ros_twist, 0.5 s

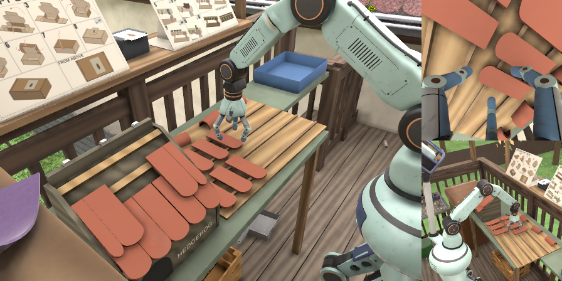R 512 -170 81, 1 1 -100, 95 -31 1, 77, tips 0 -47 146, 40 23 147, -41 23 147. Base. Camera 166 743 728, 36 -74 -57, -91 -40 -4

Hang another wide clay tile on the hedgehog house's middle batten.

twist: {linear: {x: 0.011, y: -0.029, z: -0.019}, angular: {x: 0.00, y: 0.02, z: 0.00}}
gripper: {position: 0.077}
thumb: {thumb_x: 0.000, thumb_y: 0.000, thumb_z: 0.000}
index: {index_x: 0.000, index_y: 0.000, index_z: 0.000}
middle: {middle_x: 0.000, middle_y: 0.000, middle_z: 0.000}
cmd_vel: {linear: {x: 0.000, y: 0.000}, angular: {z: 0.000}}
